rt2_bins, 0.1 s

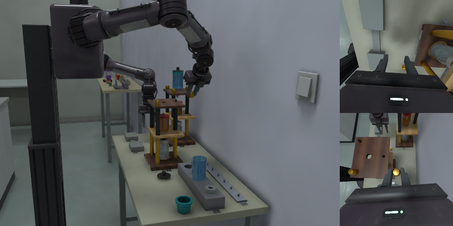R 528 -11 353, -6 58 -81, 99 10 0, 22. L 401 346 113, 0 0 -100, 100 0 0, 45. Base. Camera 56 -1367 602, 26 94 -23, 97 -26 1

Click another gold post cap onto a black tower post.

0 118 140 127 129 129 137 230 128 128 128 128 128 128 150 128 128 128
